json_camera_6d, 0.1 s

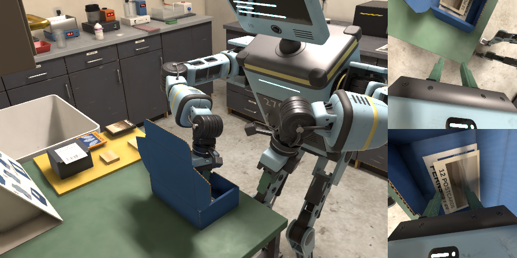R 5 186 1066, -17 93 31, -74 9 -67, 55. L 182 136 853, -18 77 61, 63 -39 67, 39. Base. Camera 1562, -5 -87 -48
{"right": {"position": [0.005, 0.186, 1.066], "rotation": [0.652, 0.343, -0.676, -0.740, 0.093, -0.666], "gripper": 0.055}, "left": {"position": [0.182, 0.136, 0.853], "rotation": [-0.755, -0.503, 0.421, 0.632, -0.386, 0.672], "gripper": 0.039}, "base": [0.000, 0.000, 0.000]}

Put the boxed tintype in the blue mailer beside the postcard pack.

{"right": {"position": [0.006, 0.172, 1.061], "rotation": [0.652, 0.343, -0.676, -0.740, 0.093, -0.666], "gripper": 0.055}, "left": {"position": [0.182, 0.136, 0.853], "rotation": [-0.755, -0.503, 0.421, 0.632, -0.386, 0.672], "gripper": 0.039}, "base": [0.000, 0.000, 0.000]}
